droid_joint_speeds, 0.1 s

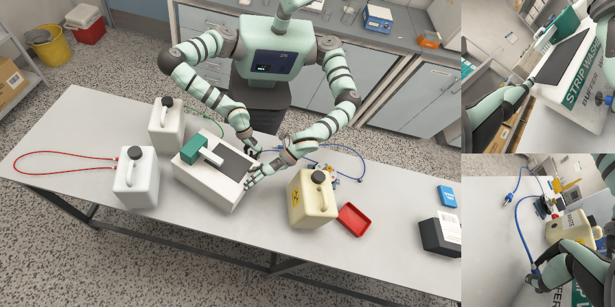R joints 101 64 -99 114 75 -39 30, 516 -110 53, 26 -13 -96, 45 89 0, 7, tips 14 26 104, 13 55 105, 5 37 58. L joints 94 25 -70 60 106 -52 8, 631 -85 108, 9 -15 -98, -54 83 -18, 24, tips 47 -87 62, 20 -119 84, 4 -129 85. Torso joints 237. Base. Camera 987 -289 853, -52 11 -85, 3 99 11

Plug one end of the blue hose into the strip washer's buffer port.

[0.01, 0.03, 0.00, 0.05, -0.01, -0.02, 0.02, 0.82, 0.000, 0.000, 0.000, 0.002, -0.011, -0.003, 0.000, 0.000, 0.000, 0.00, 0.00, 0.00, 0.01, 0.00, 0.00, 0.00, 0.71, 0.000, 0.000, 0.000, 0.000, 0.000, 0.000, 0.000, 0.000, 0.000, -0.001, 0.000, 0.000, 0.00]
